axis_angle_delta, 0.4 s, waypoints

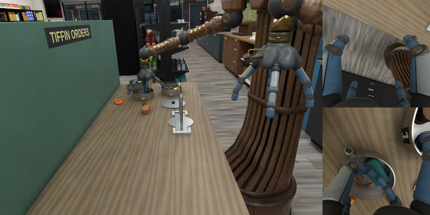R 639 -417 38, 1 1 -100, -14 99 1, 7, tips 0 -12 162, 139 0 161, 0 14 162, -139 0 161. L 377 538 278, 0 0 -100, 79 -61 0, 195, tips 0 110 179, 110 0 179, 0 -110 179, -110 0 179. Base. Camera 863 1109 537, -19 -91 -38, -97 23 -5

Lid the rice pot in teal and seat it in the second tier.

right position: 0.0 0.0 0.0; gripper: 1.6; thumb: 0.0 -0.6 0.0; index: 0.0 0.0 0.0; middle: 0.0 0.4 0.0; ring: 0.0 0.0 0.0
left position: 0.0 0.0 0.0
base: 0.0 0.0 0.0
